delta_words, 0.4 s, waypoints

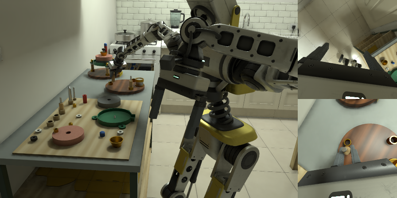R -229 473 1612, -35 82 46, 80 0 60, 20. L 55 264 518, -24 95 -19, -62 0 78, 110. Base. Camera 575, 1 37 93, 100 -2 0

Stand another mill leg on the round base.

R left 21 down 7 away 28 tipright 1 close 20 L right 0 B500500500
